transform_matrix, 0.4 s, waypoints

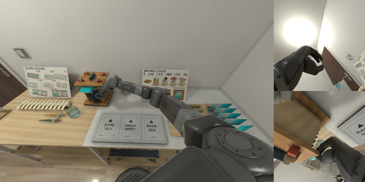R 675 9 207, 54 84 0, -5 3 -100, 0, tips 16 40 124, 25 51 126, 6 53 125, -10 43 57, -21 40 53. L 438 534 203, 98 18 0, -3 15 -99, 13, tips 15 -33 124, 24 -61 126, 6 -61 125, -10 -40 66, -22 -39 60. Base. Head -29 42. Camera 65 -38 672, 65 -36 -67, -48 -88 0
right matrix: 0.837 -0.045 0.545 0.675 -0.544 0.027 0.839 0.009 -0.052 -0.999 -0.002 0.207; gripper: 0.000; thumb: 0.016 0.040 0.124; index: 0.025 0.051 0.126; middle: 0.006 0.053 0.125; ring: -0.010 0.043 0.057; little: -0.021 0.040 0.053
left matrix: 0.181 -0.029 0.983 0.438 -0.971 0.152 0.184 0.534 -0.155 -0.988 0.000 0.203; gripper: 0.013; thumb: 0.015 -0.033 0.124; index: 0.024 -0.061 0.126; middle: 0.006 -0.061 0.125; ring: -0.010 -0.040 0.066; little: -0.022 -0.039 0.060
base: 0.000 0.000 0.000
head: -0.500 0.729

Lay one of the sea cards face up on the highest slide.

right matrix: 0.837 -0.046 0.545 0.675 -0.544 0.027 0.838 0.009 -0.053 -0.999 -0.003 0.204; gripper: 0.001; thumb: 0.016 0.041 0.124; index: 0.024 0.051 0.125; ring: -0.011 0.042 0.056; little: -0.020 0.040 0.053
left matrix: 0.181 -0.029 0.983 0.437 -0.971 0.152 0.184 0.534 -0.155 -0.988 0.000 0.203; thumb: 0.016 -0.031 0.125; index: 0.023 -0.061 0.126; little: -0.021 -0.039 0.060
head: -0.496 0.730
